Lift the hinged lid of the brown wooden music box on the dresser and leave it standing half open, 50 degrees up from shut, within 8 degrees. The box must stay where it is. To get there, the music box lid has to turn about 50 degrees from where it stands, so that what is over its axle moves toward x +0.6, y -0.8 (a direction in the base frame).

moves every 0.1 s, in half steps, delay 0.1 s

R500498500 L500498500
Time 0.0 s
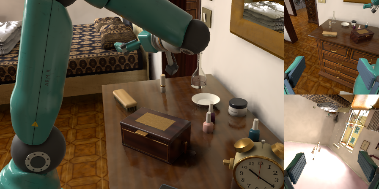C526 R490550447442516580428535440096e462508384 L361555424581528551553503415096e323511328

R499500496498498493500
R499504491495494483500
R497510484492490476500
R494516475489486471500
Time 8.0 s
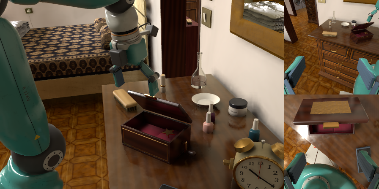C526 R491574414511598514580499440095e439509351 L361555424581528551553503415096e323511328

R482480474
R490490486499500502500
hold
hold
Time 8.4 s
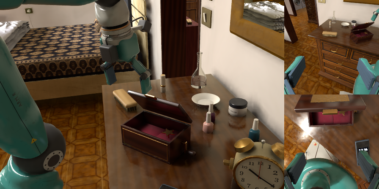C526 R488572411511598514580500440095e436510348 L361555424581528551553503415096e323511328

hold
hold
hold
hold
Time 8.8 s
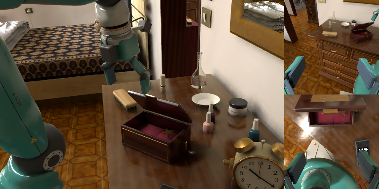C526 R488572411510599514580500440095e436510348 L361555424581528551553503415096e323511328

hold
hold
hold
hold
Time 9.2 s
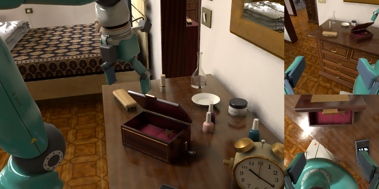C526 R488572411510599514580500440095e436510348 L361555424581528551553503415096e323511328

done
